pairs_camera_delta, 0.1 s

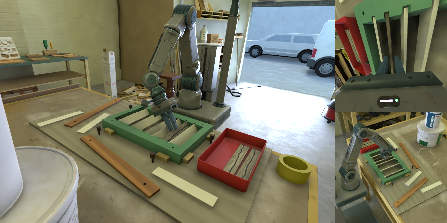R 23 69 851, 43 90 3, -70 31 65, 19. Base. Camera 463, 4 -92 -40

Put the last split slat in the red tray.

position x=+6 y=+13 z=+0 rotation rx=+0.0 ry=+0.0 rz=+0.2 | base forward=+0 left=+0 turn_left=+0.0
